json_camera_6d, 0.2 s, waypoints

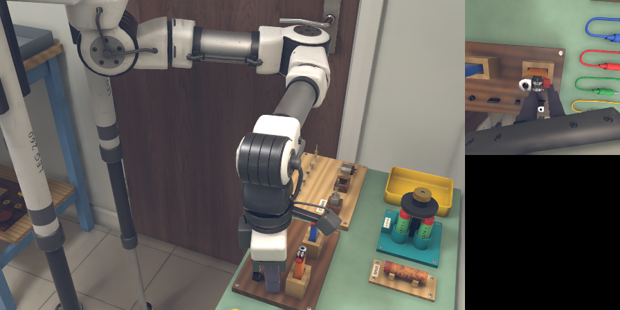R 63 190 745, 9 83 56, -10 56 -82, 18. Camera 606, 0 -82 -57
{"arm": {"position": [0.063, 0.190, 0.745], "rotation": [0.991, -0.016, -0.135, -0.102, 0.565, -0.819], "gripper": 0.018}}

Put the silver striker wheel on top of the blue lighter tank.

{"arm": {"position": [0.063, 0.190, 0.745], "rotation": [0.991, -0.017, -0.136, -0.102, 0.565, -0.819], "gripper": 0.000}}
